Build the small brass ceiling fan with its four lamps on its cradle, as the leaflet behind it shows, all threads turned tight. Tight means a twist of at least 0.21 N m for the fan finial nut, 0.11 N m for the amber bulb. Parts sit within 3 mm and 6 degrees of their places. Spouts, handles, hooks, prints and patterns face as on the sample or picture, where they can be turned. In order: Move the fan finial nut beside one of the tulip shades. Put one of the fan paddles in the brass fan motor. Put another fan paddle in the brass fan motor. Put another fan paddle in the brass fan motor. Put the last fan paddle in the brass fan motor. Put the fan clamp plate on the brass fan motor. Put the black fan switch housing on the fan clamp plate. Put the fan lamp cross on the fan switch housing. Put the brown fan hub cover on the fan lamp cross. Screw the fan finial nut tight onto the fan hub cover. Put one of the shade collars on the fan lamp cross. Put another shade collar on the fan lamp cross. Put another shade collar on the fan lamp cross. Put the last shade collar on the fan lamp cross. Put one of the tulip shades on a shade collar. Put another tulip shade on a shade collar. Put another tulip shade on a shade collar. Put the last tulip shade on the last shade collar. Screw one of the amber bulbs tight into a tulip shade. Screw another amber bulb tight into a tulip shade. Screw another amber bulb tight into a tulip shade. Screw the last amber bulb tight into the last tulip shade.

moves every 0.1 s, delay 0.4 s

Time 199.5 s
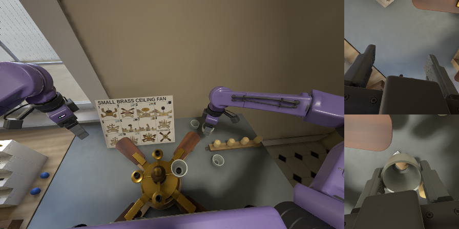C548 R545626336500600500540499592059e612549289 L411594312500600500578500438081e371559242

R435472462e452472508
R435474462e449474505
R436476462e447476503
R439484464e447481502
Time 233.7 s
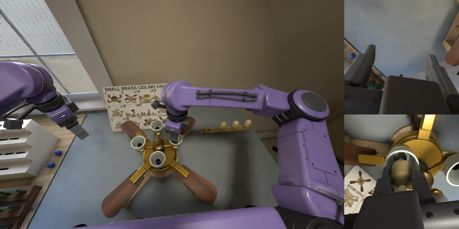C548 R505607314499600500457500410031e589559308 L411594312500600500578500438081e371559242

R501501500500572500500
R501501500500572500500e494471486
R501501500500573500500
R501500500499573500500e491472485
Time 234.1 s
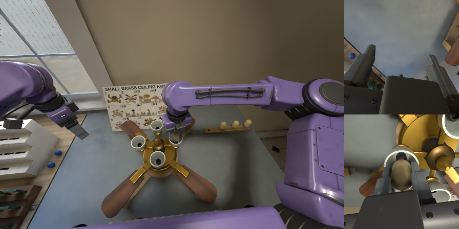C548 R505607314500600500403500477031e589549305 L411594312500600500578500438081e371559242

R501500500499573500500
R501500499500572500500e488471482
R501501499500572500500
R501501499500572499500e484472479
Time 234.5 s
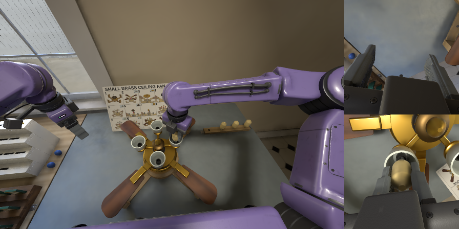C548 R505607314500600500421500561031e587538300 L412594312500600500578500438081e371559242

R501501499500572500500
R501501499500572499500
R501501499500573500500e475473473
R501501499500573500500
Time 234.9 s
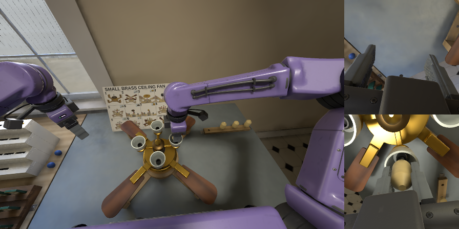C548 R505608314500600500497500600031e583528293 L412594312500600500578500438081e371559242

R501501499500573500500
R501501499500572500500e469479471
R501501499500572499500
R500500499500572500500e472487476
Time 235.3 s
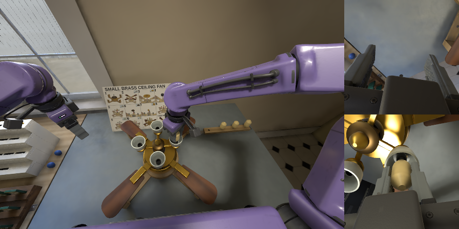C548 R506608314500600500576500565031e576518284 L412594312500600500578500438081e371559242

R500500499500572500500e480493483
R500500499500572500500e490497492
R500500500500572500500e494499496
R500500499500568500500
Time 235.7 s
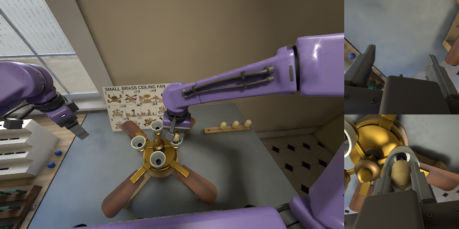C548 R505608314500600500598500483031e566510274 L412594312500600500578500438081e371559242

R500500500500548500500e487497490
hold
R500500499500507500500
hold
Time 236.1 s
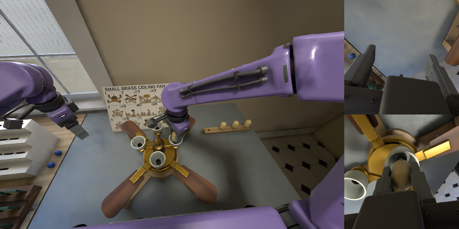C548 R505608314500600500549500413031e561508269 L411594312500600500578500438081e371559241

hold
R500500499500497500514
R501501499500491500500
R501500500500471500500
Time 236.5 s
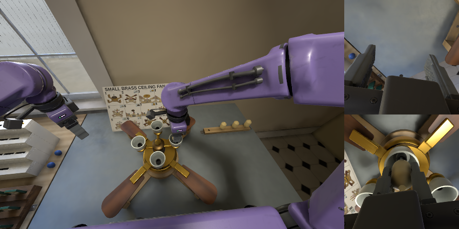C548 R505608314500600500519500402031e557507267 L411594312500600500578500438081e371559242

R501500500499450500500e525509523
R500500500499435500500
R500501501500430500500e533517532
R501500501500430500500
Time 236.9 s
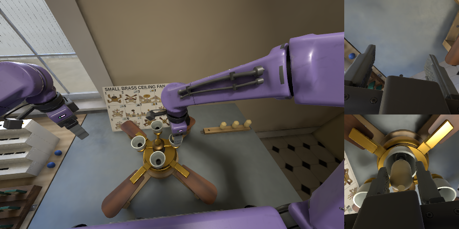C548 R505608314500600500525500403045e558507267 L412594312500600500578500438081e371559242

R501500500500430500500e530522530
R500500500500430500500
R500500500500429500500e526526528
R500500500500429500500
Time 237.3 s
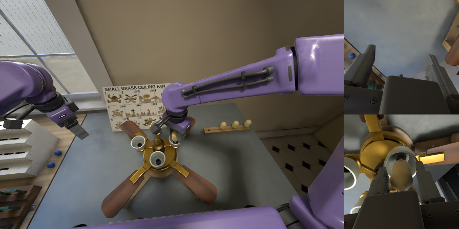C548 R505608314500600500585500448045e567511275 L411594312500600500578500438081e371559241

R501500500500430500500e521529525
R500500500500430500500
R500500500500430500500e516530522
R500500500500429500500
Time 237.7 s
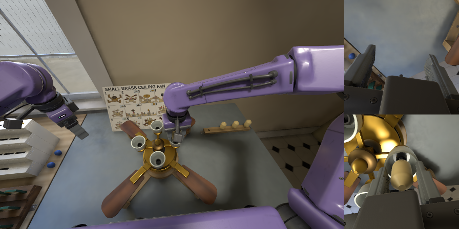C548 R505608314500600500595500531045e577519286 L411594312500600500578500438081e371559242

R500501500500430500500e512531520
R500501500500430500500
R500500500500430500500e508530516
R500500500500429500500
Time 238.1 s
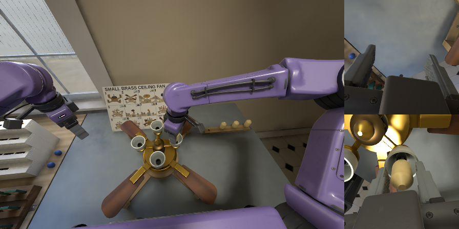C548 R505608314500600500538500592045e583529294 L411594312500600500578500438081e371559242

R500500500500429500500e505531514
R500500500500430500500
R500500500500430500500e502530512
R500500500500430500500
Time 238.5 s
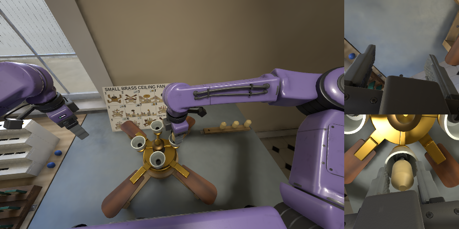C548 R505608314500600500455500589045e587539300 L411594312500600500578500438081e371559241

R500500500500429500500e500530510
R500500500500429500500
R500500500500429500500e498531509
R500501500500430500500
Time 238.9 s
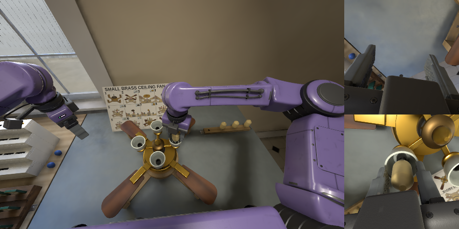C548 R505608314500600500403500524045e589550305 L411594312500600500578500438081e371559242

R500501499500430500500
R500501499500430500500e495531506
R500500499500429500500
R500500500500429500500
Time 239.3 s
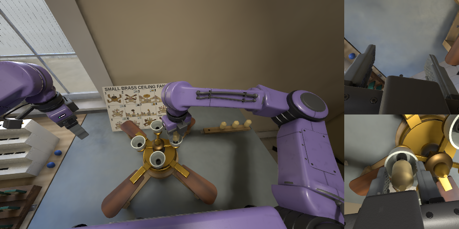C548 R505608314500600500413500450045e589560308 L411594312500600500578500438081e371559242

R500500500500432500500e493528503
R500500500500447500500
R500500500500465500479
R500500500500483500500
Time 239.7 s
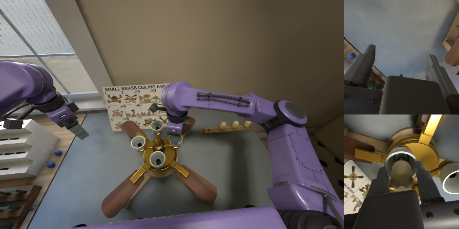C548 R505608314500600500492500400045e587571310 L411594312500600500578500438081e371559242

hold
hold
R500500499500500500492
hold
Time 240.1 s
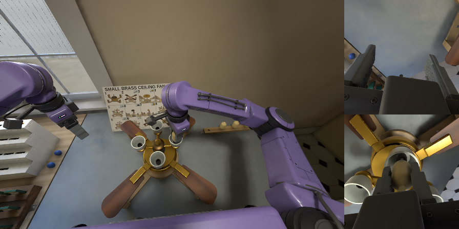C548 R505608314500600500551500414031e585579311 L411594312500600500578500438081e371559241

hold
R500500499500525500500
R500501499500549500500e505482499
R500501499500568500500
R500501499500572500500
R500501500500573500500e506468495
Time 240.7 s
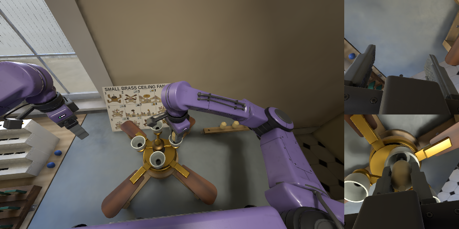C548 R505608314500600500553500415031e585579311 L411594312500600500578500438081e371559241

R500501500499574499500
R500501500499573499500e502470494
R500501500499573499500
R500500500500573500500e501472493
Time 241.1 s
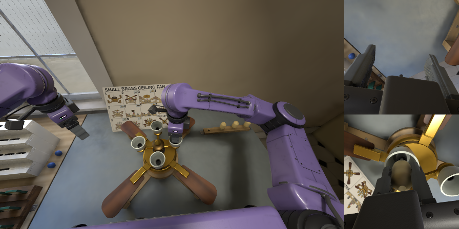C548 R505609314499600500478500402031e587572310 L411595312500600500578500438081e370560242

R500500500500573500500
R500500500500573500500e499472491
R500500500500572499500
R501500500500572500500e497472489
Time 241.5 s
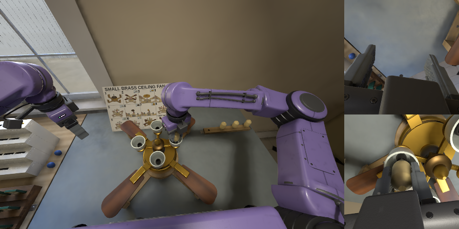C548 R505608314500600500416500446031e589560308 L411594312500600500578500438081e371559242

R501501500500572500500
R501500500500573500500e495472487
R501500500500573500500
R501500500500572500500e491471485
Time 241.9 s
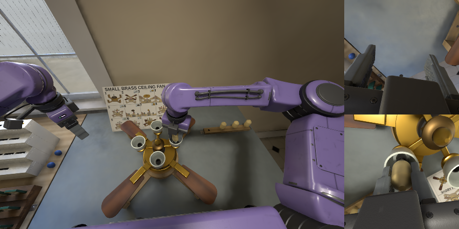C548 R505608314500600500409500542031e589550305 L411594312500600500578500438081e371559242

R501500500500572500500
R501500499500572500500e488471483
R501500499499573500500
R501500499499572499500e484471479
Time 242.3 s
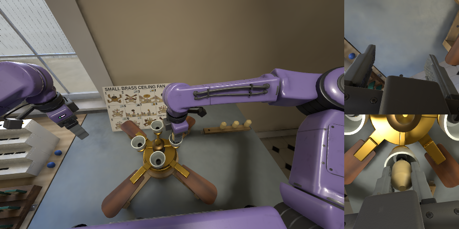C548 R505608314500600500465500594031e587539300 L412594312500600500578500438081e371559242

R501501499499572500500
R501500499500572499500e479473476
R501501499500573499500
R500500499500573499500e474475473
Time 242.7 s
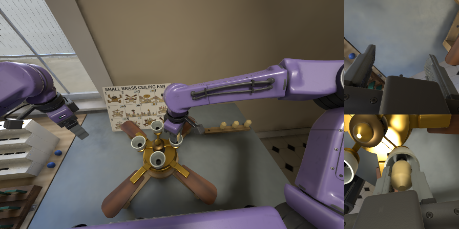C548 R505609314500600500560500580031e584529294 L412594312500600500578500438081e371559241

R500500499500572499500
R500500499500572499500
R500501499500572500500e468480470
R500501499500572499500
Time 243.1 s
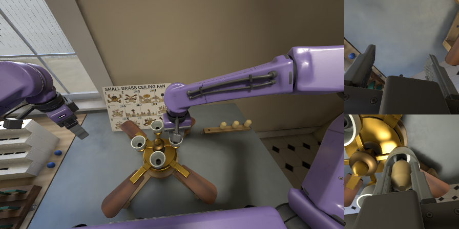C548 R505608314500600500599500516031e577519286 L412594312500600500578500438081e371559242

R500500499500568499500e468488473
R500500499500548499500
hold
hold
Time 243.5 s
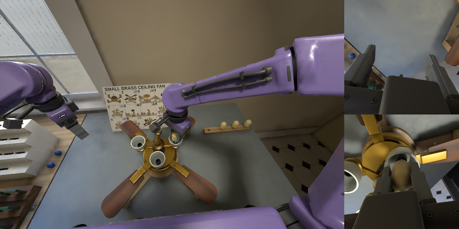C548 R505608314499600500567500425031e566511275 L411594312500600500578500438081e371559242

hold
R500500499500500499500
hold
hold
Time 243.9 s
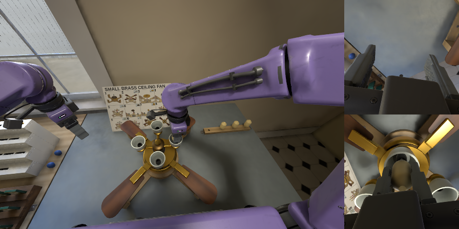C548 R505608314500600500519500402031e558508267 L411594312500600500578500438081e371559242

R500500499500497500513
R500500499500491500500
R500500499500471500500
R500500500500451499500e523508522
R501500501500436500500
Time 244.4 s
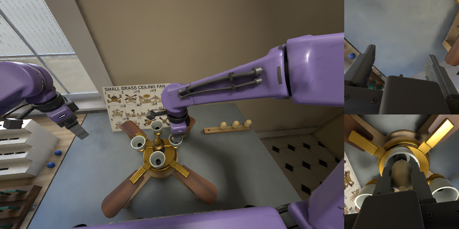C548 R505608314500600500519500402031e557507267 L411594312500600500578500438081e371559241

R501500501500431500500
R501500501500431500500e531519529
R500500500500431500500
R500500500500431500500
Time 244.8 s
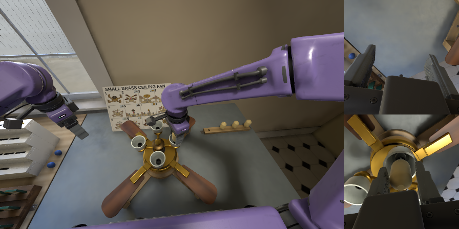C548 R505609314500600500555500417044e561509271 L412594312500600500578500438081e371559242

R500500500500430500500e525526527
R500500500500430500500
R500500500500431500500e521529526
R501500500500431500500
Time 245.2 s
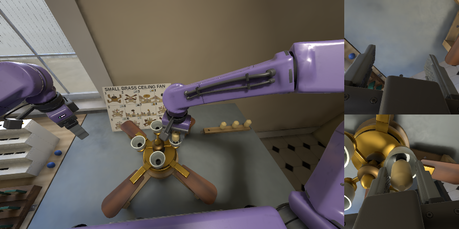C548 R505608314500600500599500486044e572515281 L411594312500600500578500438081e371559242

R500500500500431500500e516530522
R500501500500431500500
R500501500500431500500e511530519
R500500500500430500500
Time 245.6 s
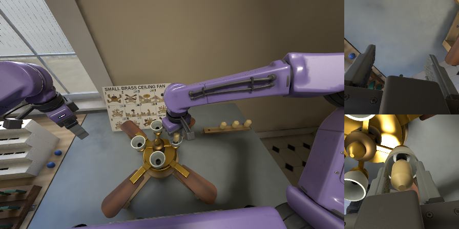C548 R505608314500600500575500566044e580524290 L411594312500600500578500438081e371559242

R500500500500430500500e508530516
R500500500500430500500
R500500500500431500500e505530514
R500500500500431500500
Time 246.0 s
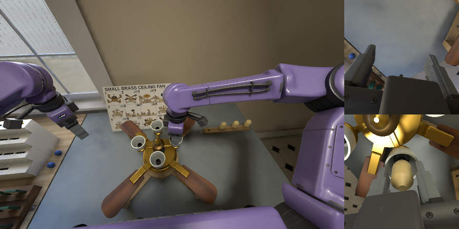C548 R505609314500600500500500600044e586534297 L411594312500600500578500438081e371560242

R500500500500431500500e503529512
R500501500500430500500
R500500500500430500500e501530510
R500500500500431500500
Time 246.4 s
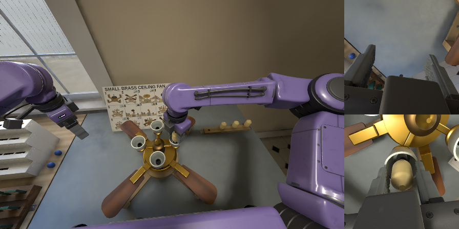C548 R505608314500600500425500566044e588544303 L411594312500600500578500438081e371560242

R500500500500431500500e499529508
R500500500500431500500
R500501499500433500500e496530507
R500500499500447500500
